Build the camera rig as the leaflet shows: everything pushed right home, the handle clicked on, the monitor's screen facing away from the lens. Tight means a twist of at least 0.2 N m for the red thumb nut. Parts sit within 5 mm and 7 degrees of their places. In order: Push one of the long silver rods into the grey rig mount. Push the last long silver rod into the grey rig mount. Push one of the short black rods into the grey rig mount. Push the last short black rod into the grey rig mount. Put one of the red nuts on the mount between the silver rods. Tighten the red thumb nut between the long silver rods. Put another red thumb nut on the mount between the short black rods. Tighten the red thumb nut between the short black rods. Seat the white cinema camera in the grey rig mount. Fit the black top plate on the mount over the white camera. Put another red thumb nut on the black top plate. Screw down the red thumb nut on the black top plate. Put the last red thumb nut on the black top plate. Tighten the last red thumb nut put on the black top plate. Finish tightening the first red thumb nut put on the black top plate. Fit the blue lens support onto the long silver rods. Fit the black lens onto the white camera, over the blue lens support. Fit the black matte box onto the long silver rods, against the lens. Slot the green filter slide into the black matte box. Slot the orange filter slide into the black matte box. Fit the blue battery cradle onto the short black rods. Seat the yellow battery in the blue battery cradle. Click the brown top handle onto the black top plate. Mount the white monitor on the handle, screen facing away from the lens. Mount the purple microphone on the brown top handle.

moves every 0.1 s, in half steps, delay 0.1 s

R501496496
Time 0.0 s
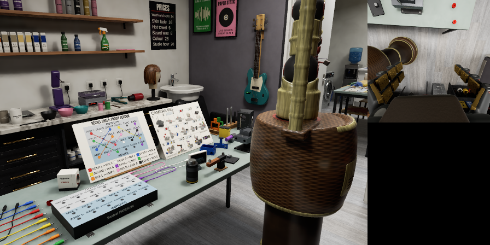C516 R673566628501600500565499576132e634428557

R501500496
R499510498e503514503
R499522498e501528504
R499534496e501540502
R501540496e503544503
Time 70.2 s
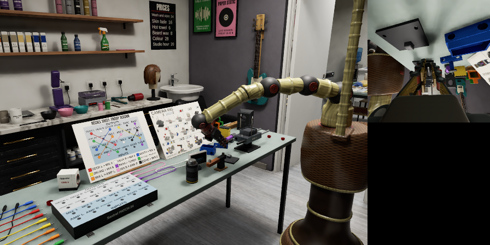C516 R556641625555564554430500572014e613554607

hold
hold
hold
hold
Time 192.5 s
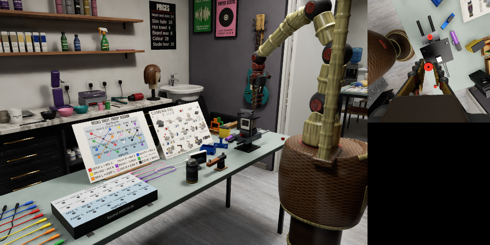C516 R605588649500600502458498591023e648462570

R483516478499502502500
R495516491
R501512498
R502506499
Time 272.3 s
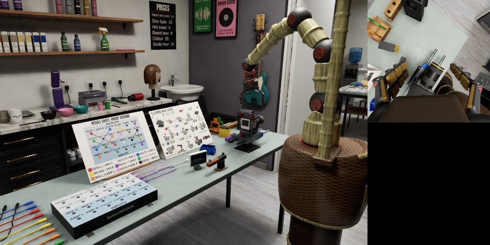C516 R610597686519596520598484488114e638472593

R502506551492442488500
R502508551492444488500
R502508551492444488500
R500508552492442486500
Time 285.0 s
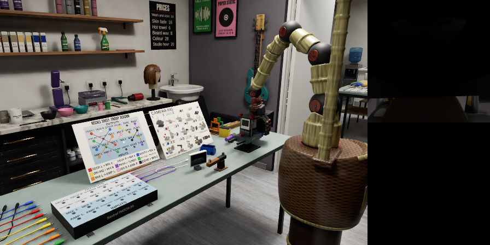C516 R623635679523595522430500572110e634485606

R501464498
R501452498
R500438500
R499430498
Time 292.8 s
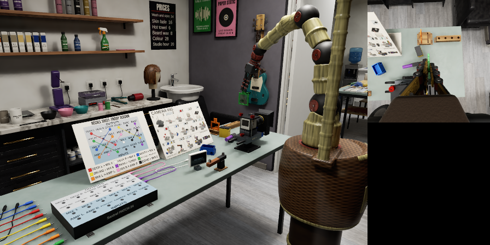C516 R604571704477593527573498569005e646469593

R576492422
R573492427496500501500
R565500436
R554506447
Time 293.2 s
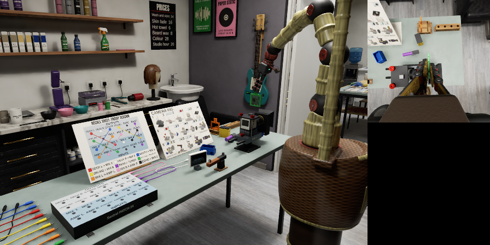C516 R622571687476593526573500569005e655463574

R535514463
R521518477
R509518489
R505512495
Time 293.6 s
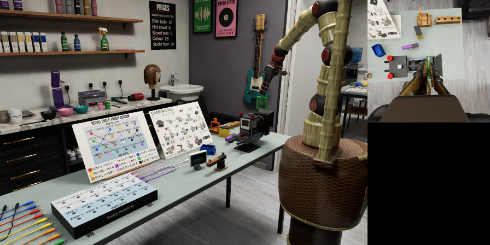C516 R627574681476594525573500569005e656462570

R503506495
hold
hold
R499496498
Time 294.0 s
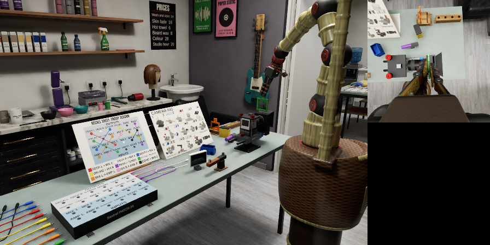C516 R627576681476594525573500569005e656463571

hold
R499500498498498501500
R499506498
R498508499498498501500
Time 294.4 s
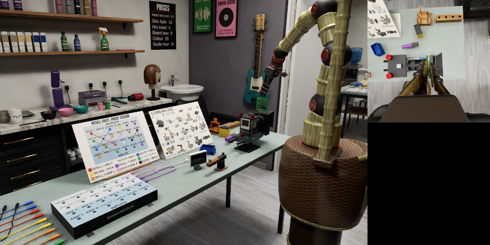C516 R627577681476594524572501569005e656463572

R497508497
R499506496
R501508496
R501506498
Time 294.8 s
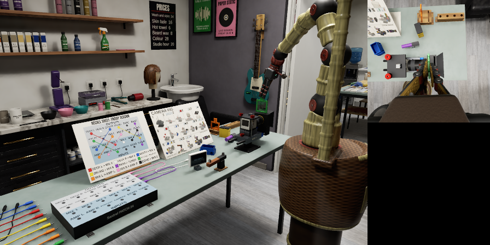C516 R626579681476594523572501570005e656463573

R499506498
R499502498
R501500498
R503498495
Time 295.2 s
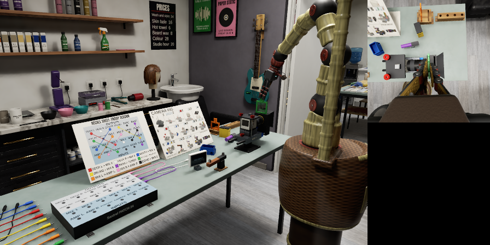C516 R626580682476594523572501570005e656464574

R502498493
R500498494
R497498497499500498500
R498500499
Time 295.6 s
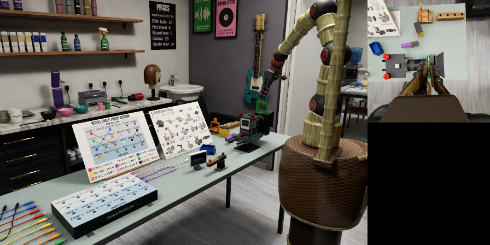C516 R627581681476594523572501569005e656464574

hold
R501502498
R501506498
R501510496
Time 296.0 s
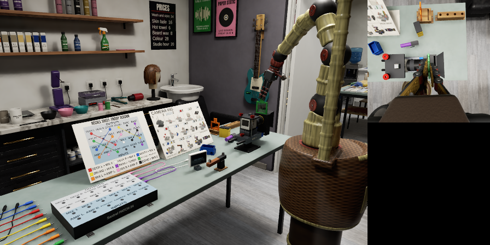C516 R626581681477594523572501570005e656464575

R501510496
R499508496
hold
hold
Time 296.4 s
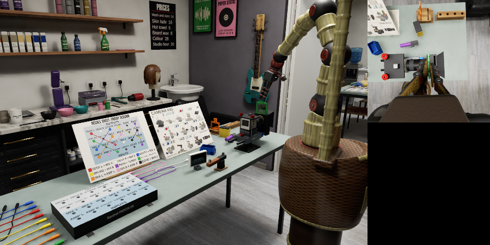C516 R626582681477594524572500570005e656464575

hold
R501510496
R501520496
R501530496
R501536496
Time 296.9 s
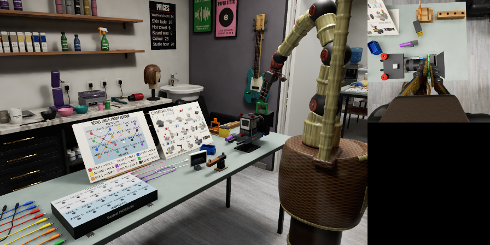C516 R627584681477594524572500570005e655464576

R501540496
R501540496
R501540496
R501540496
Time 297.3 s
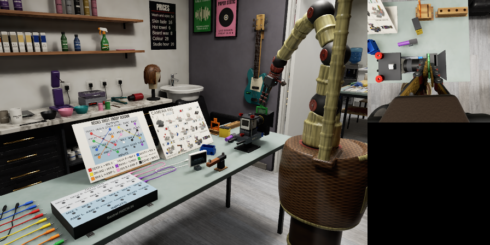C516 R627591681477594523572501570005e655466579

R500538494
R500534494
R501526496
R501520496500500500500
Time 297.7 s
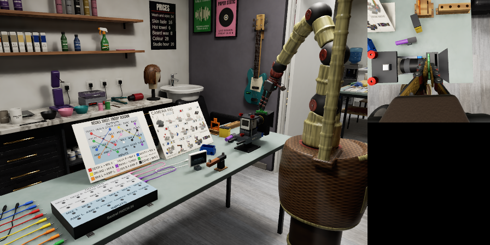C516 R627598681477594524572500569005e655468582

R501518496
R501516496
R499514496
R499510496
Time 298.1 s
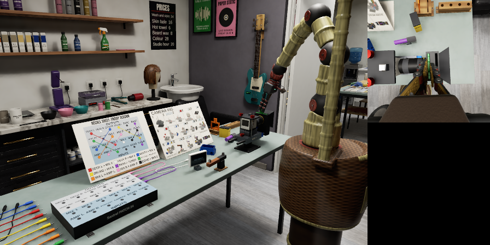C516 R627601681476594524572500569005e654469584

hold
hold
R499502498500500500513
R499498498
R499496498
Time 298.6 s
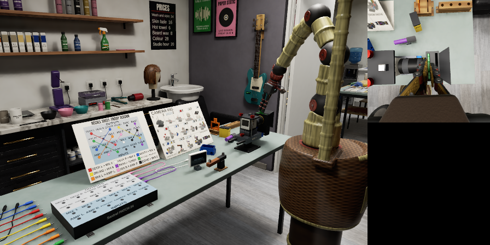C516 R627601681476594524572500569005e654469584

hold
hold
hold
hold
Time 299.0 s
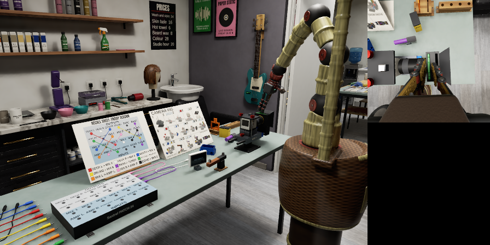C516 R626601681476594524572500570019e654469584

hold
hold
R503490497
R505480495
R506468492
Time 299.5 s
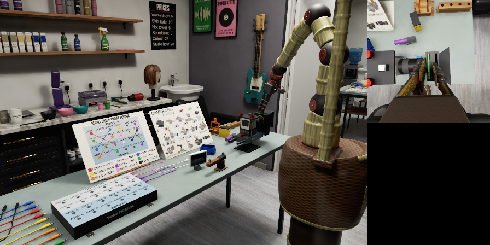C516 R627601681476594524572500569019e655469583

R504460491500500500505
R492456502
R477456515
R457462533
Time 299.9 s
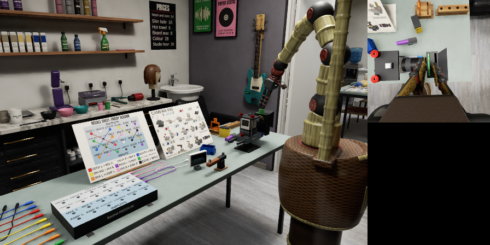C516 R627593680476594524572500569019e655466579

R442468546498500501500
R430474555
R423480559501500502500
R421484560
